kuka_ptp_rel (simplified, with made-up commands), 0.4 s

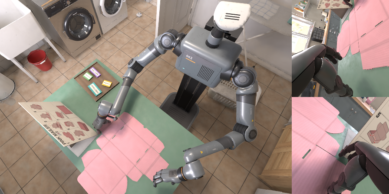R joints 27 36 -24 76 27 -63 32, 666 -342 34, -10 1 -100, 98 -18 -10, 57, tips 17 -4 124, 28 96 125, 6 44 75, -13 40 67. L joints 36 42 -35 91 53 -47 -36, 705 176 138, 47 13 -87, -42 90 -10, 80, tips 17 2 124, 28 -95 125, 6 -95 125, -17 -96 121. Torso joints 756. Base. Camera 718 68 1124, -34 -25 -91, -58 81 -1

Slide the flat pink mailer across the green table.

R: PTP_REL {A1 -0.04, A2 0.02, A3 0.01, A4 0.09, A5 -0.02, A6 -0.03, A7 0.03}
L: PTP_REL {A1 10.77, A2 -9.30, A3 -6.40, A4 -22.72, A5 17.08, A6 5.85, A7 -31.70}
L: GRIP(79.8)
